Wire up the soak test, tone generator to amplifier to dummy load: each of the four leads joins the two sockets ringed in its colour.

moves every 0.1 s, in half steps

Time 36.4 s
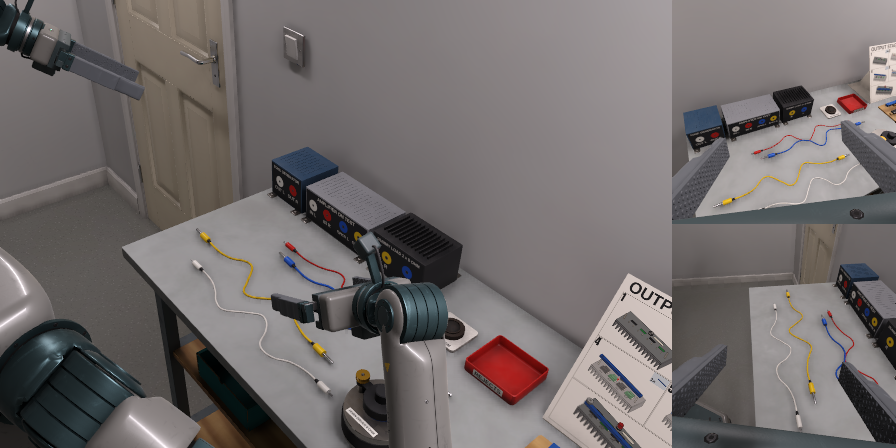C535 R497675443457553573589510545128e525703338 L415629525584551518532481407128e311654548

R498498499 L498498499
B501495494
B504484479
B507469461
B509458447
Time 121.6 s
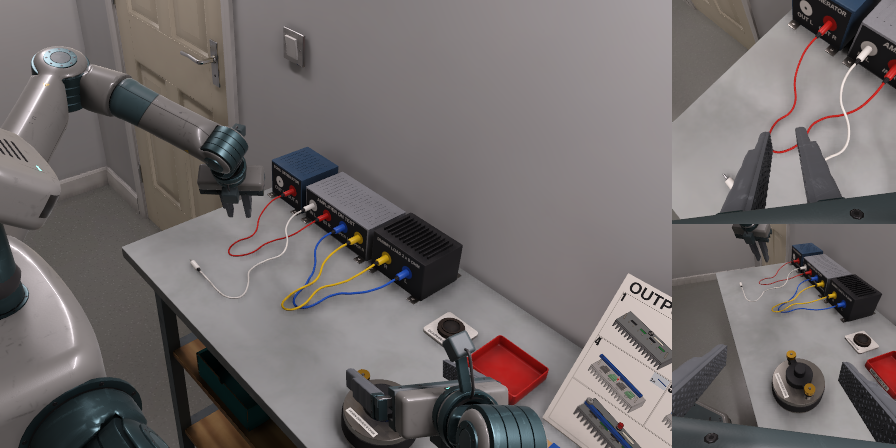C535 R526675403474553580596510524128e530703295 L451716553499587550600499503028e373635543

L434534444499448502500e525508501
L436540445500448500500e525510501
L439546448500448500500
L442552451500448500500
L447554455499452502500
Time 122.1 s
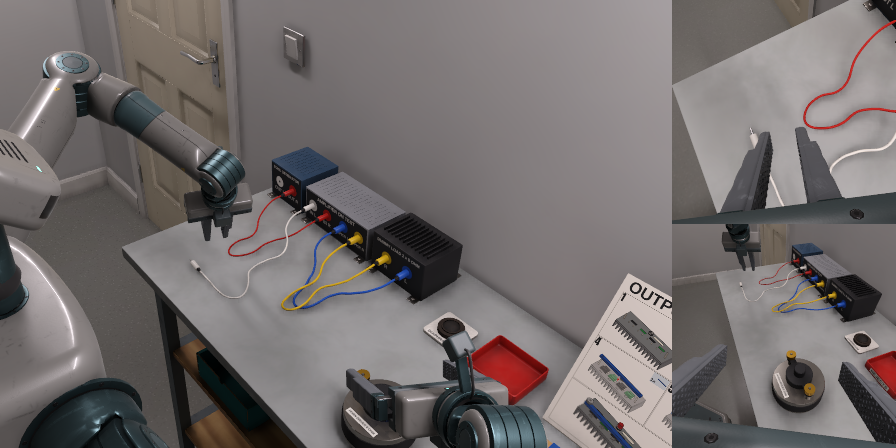C535 R526675403474553580596510524128e530703295 L439724542482587546593499538028e377638544

L453552460499456502500
L463542468499466502500
L474530479500476500500
L485516488
hold
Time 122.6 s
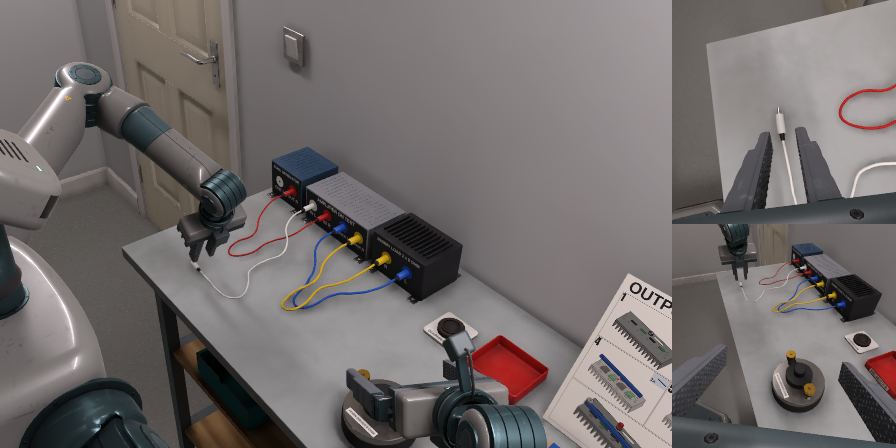C535 R526675403474553580596510524128e530703295 L432733536471587541582500558028e380643544

L495502496
hold
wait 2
L494504504
L490512509
L484526519498500499500
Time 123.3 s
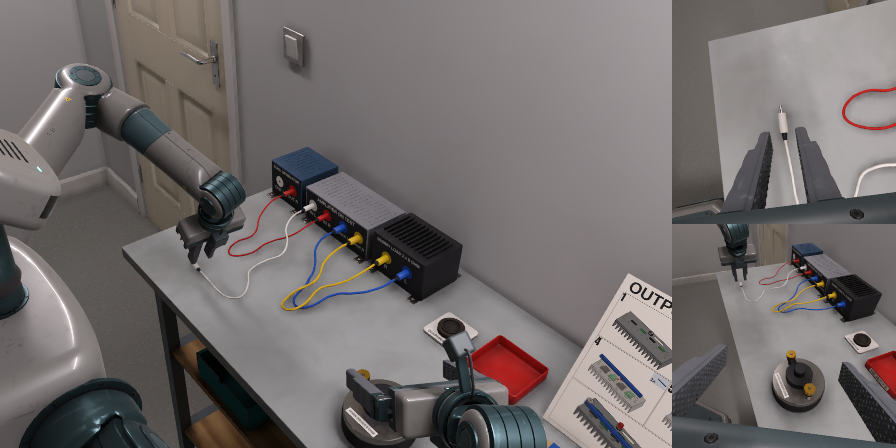C535 R526675403474553580596510524128e530703295 L431734536471587540581500558028e380644545

L479538526
L476546529
L477546525e486522503
L485540518
L492530510
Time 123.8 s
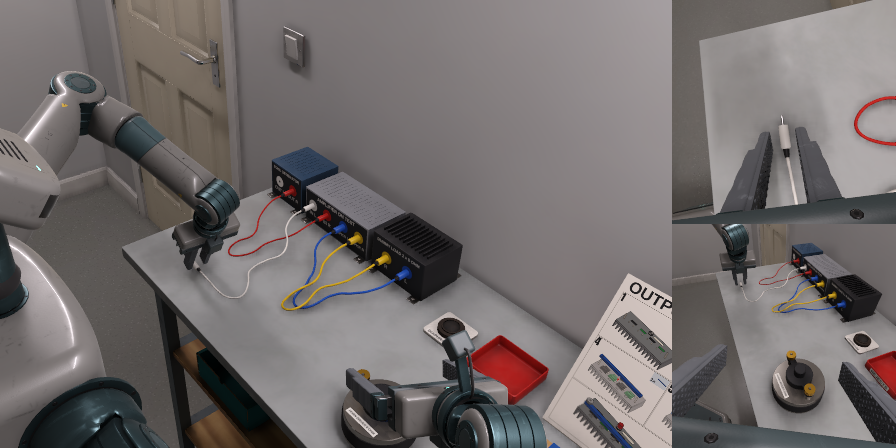C535 R526675403474553580596510524128e530703295 L428742541471587540581500558028e376648545

hold
L496508500
hold
hold
L498498499500500500473
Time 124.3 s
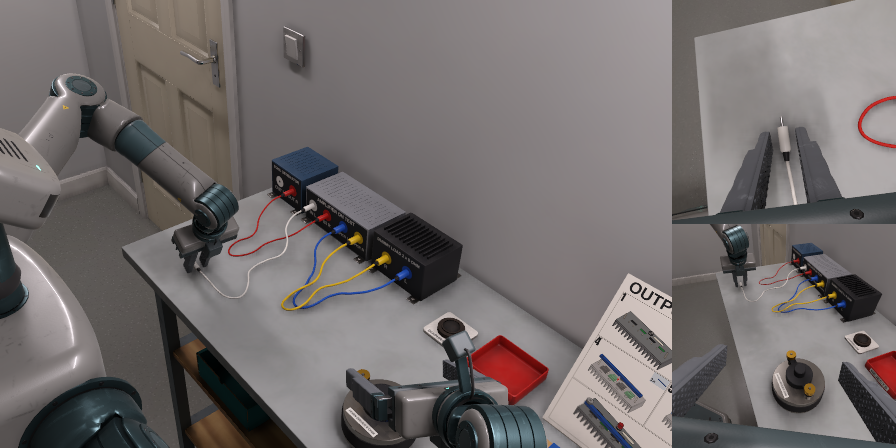C535 R526675403474553580596510524128e530703295 L427745542471587540581500558028e376650546

hold
hold
hold
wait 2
L498488499
L499474502501502498500
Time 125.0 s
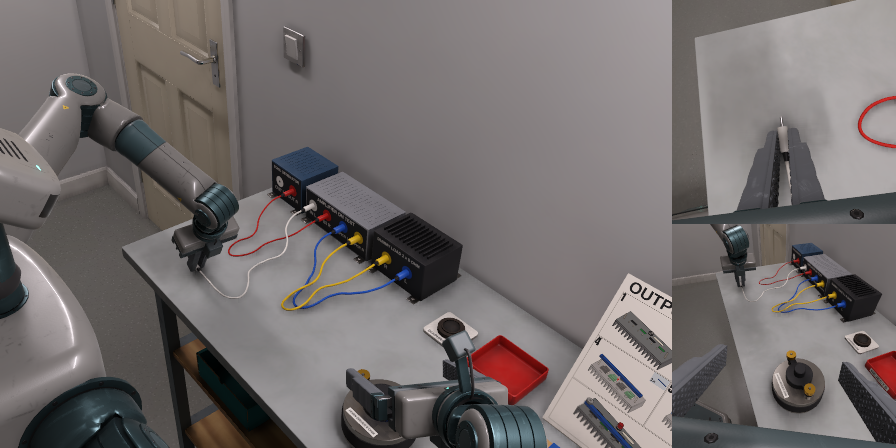C535 R526675403474553580596510524128e530703295 L427744542471587540581500558011e376649546

L505448510501510498500
L509426521500520500500
L515406534500534500500e462450494
L517396543500542500500e454446491
L521394549500548500500
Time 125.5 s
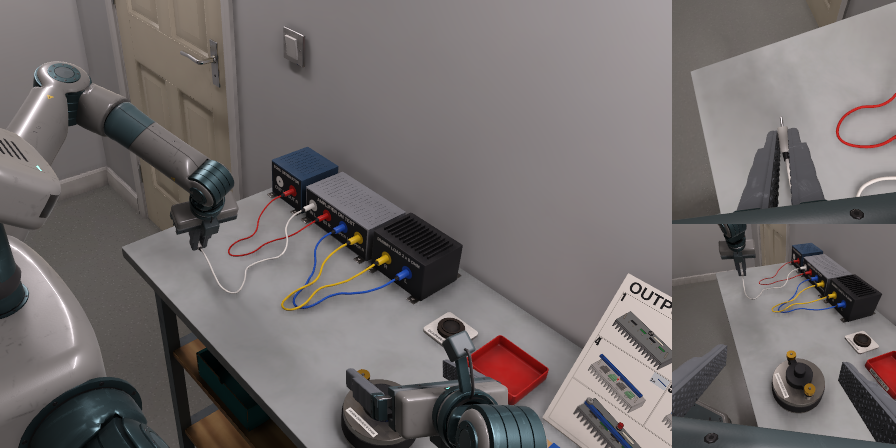C535 R526675403474553580596510524128e530703295 L429730546478587543589500545011e369642545

L524398554500550500500
L529408563500550500500
L532422571500550500500
L538438579500550500500
L541452587503552499500e464494494
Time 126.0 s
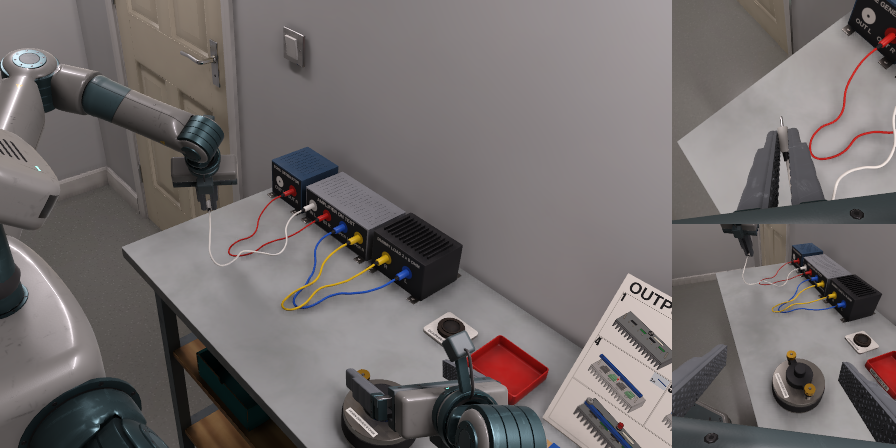C535 R526675403474553580596510524128e530703295 L435713559494588547599501512011e358636543

L544468595503552499500e472496495
L548482603503552499500
L549494605501552498500
L551504606501552498500
L548520603501552498500
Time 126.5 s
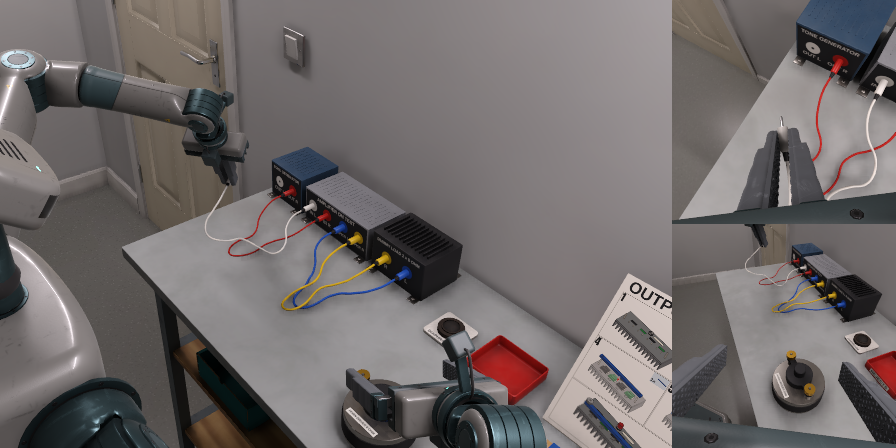C535 R526675403474553580596510524128e530703295 L445710579511588546597500477011e354637542

L546532597501550498500
L540552589501550498500e514532508
L539566582501550498500e522534509
L536580577503552499500e529538509
L536588572503552499500
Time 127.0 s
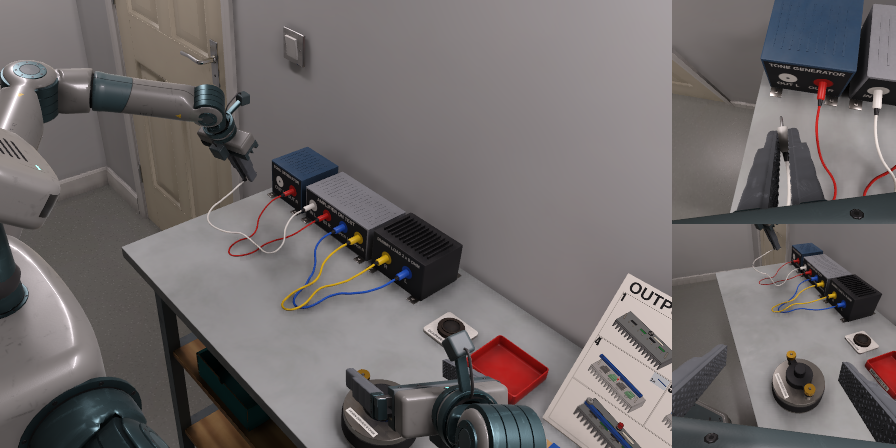C535 R526675403474554580596510524128e530703295 L454720598526588539583500445011e357643544

L538584567503548499500
L542570557501542498500
L540546546501530498500
L535526531501518498500
L521510517
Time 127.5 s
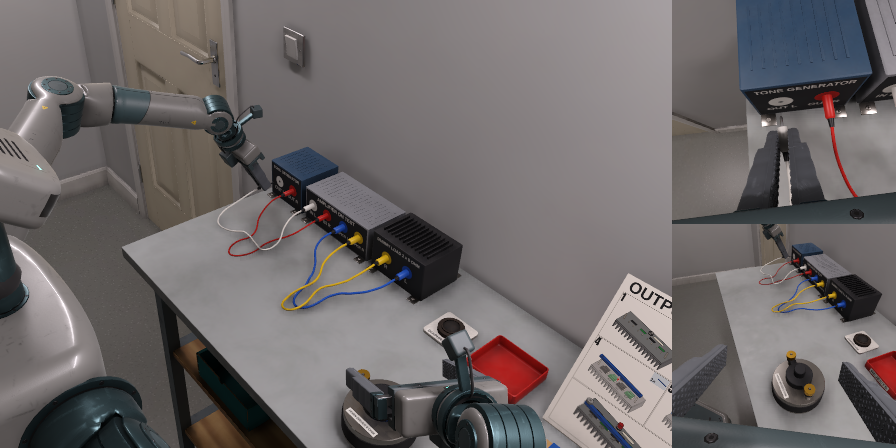C535 R526675403474554580596510524128e530703295 L461733609536588531566500425011e366651546

hold
hold
hold
hold
L504498501
L509498506500502500500
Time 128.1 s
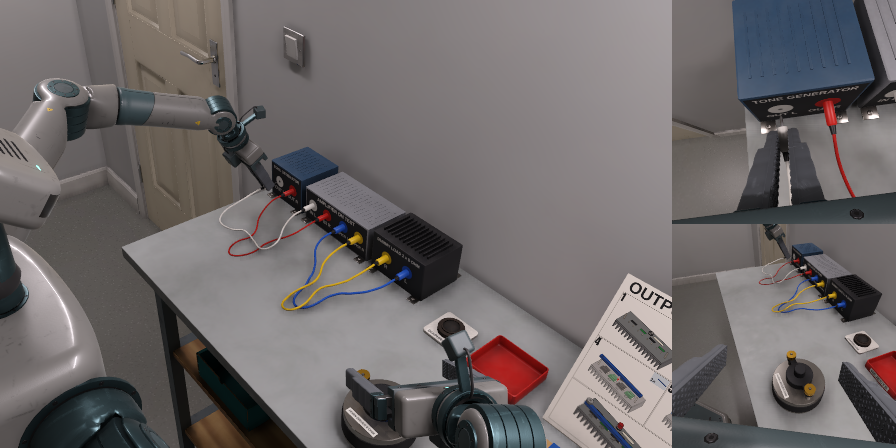C535 R526675403474554580596510524128e530703295 L463733610537588531565500424011e368652546

L513498510
L516498513
L521496517
L526496521
L529498524
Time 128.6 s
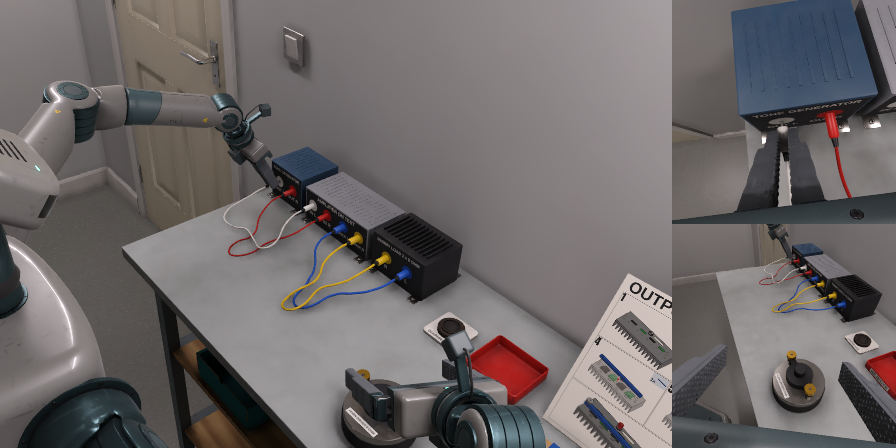C535 R526675403474554580596510524128e530703295 L466733613537588530564500423011e373653546

L526498521
L521498517
L518496515
L511496511
L504498506
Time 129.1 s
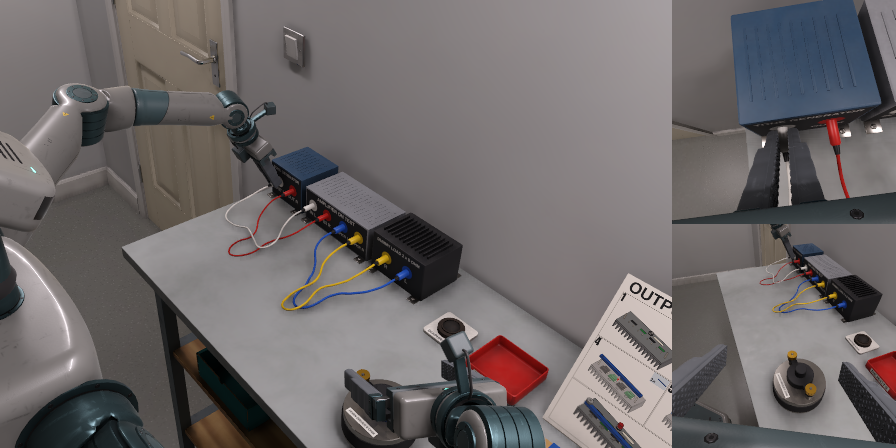C535 R526675403474553580596510525128e531703295 L467733614535589529564500423011e377654546

L498498499
L495498496
L496498494
hold
hold
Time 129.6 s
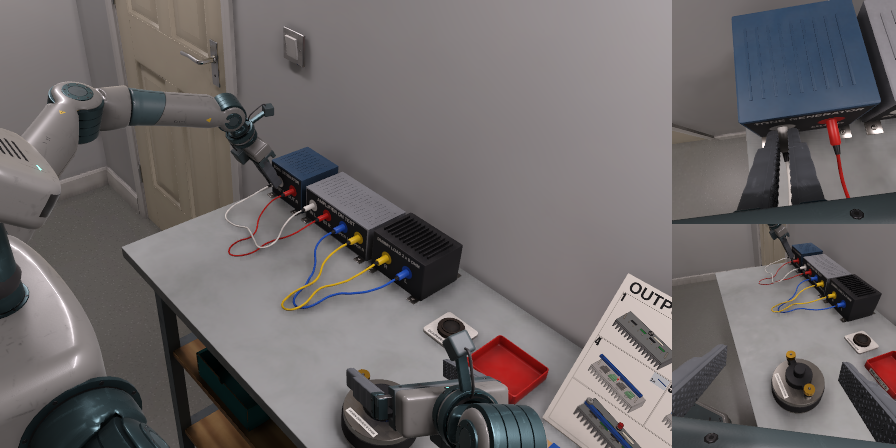C535 R526675403474554580596510524128e530703295 L467733614537588531564500423011e374654546

hold
L501496498
L503496499500500500517
hold
hold
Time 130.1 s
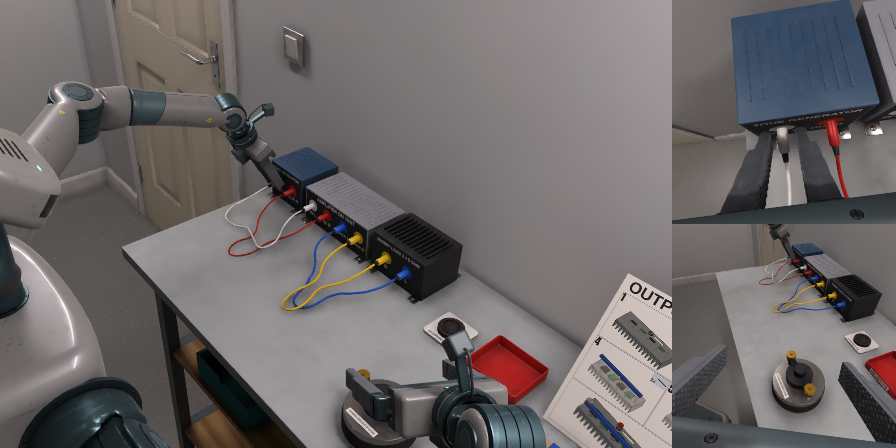C535 R526675403474554580596510524128e530703295 L468733614537588531564500423028e374654546

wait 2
L493490495
L487476490
L474452479
L461430468e446458496
L445410455
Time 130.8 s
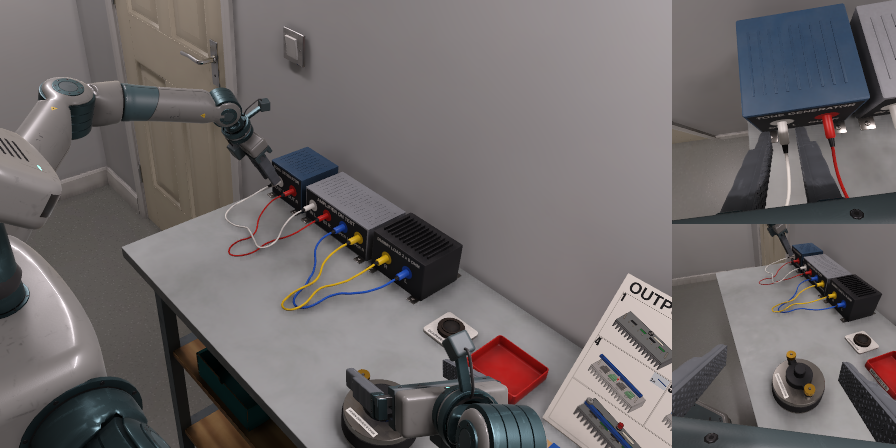C535 R526675403474554580596510524128e530703295 L465728612537588531564500423028e369650546

L433402446
L430404442
L436414445
L448434456
L465452469
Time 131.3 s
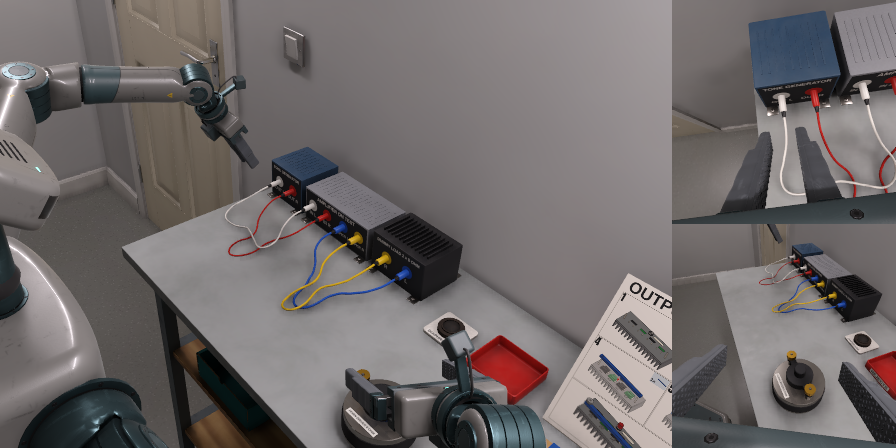C535 R526675403474553580596510524128e531703295 L452710601537587532564500424028e351643543

L479472481
hold
hold
hold
hold
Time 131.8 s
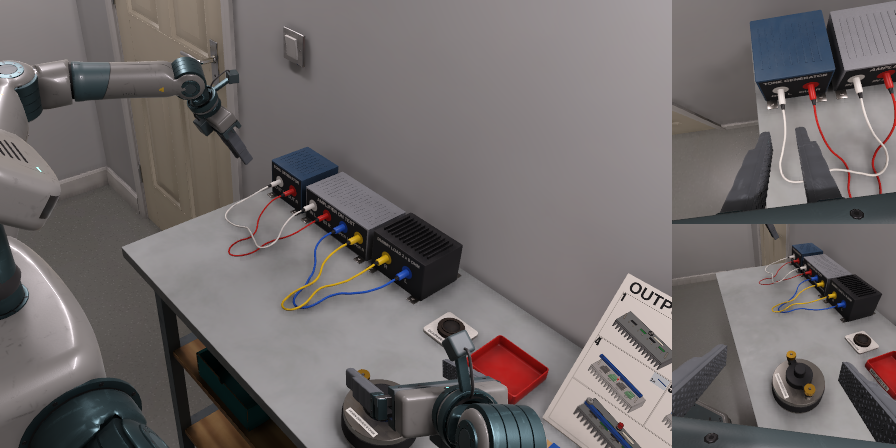C535 R526675403474554580596510524128e531703295 L450707599537588531564500423028e348642542

hold
hold
hold
hold
hold
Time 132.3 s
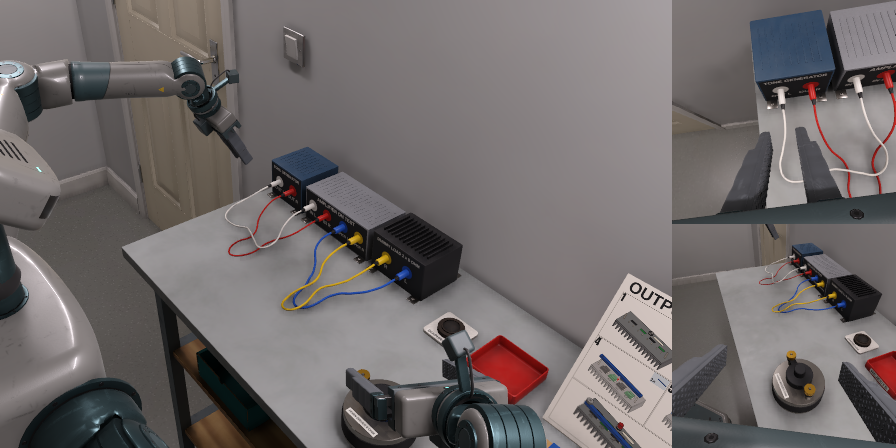C535 R526675403474554580596510524128e531703295 L450707599537588531564500423028e348642542

hold
hold
hold
hold
hold
hold
hold
hold
L498498499
done
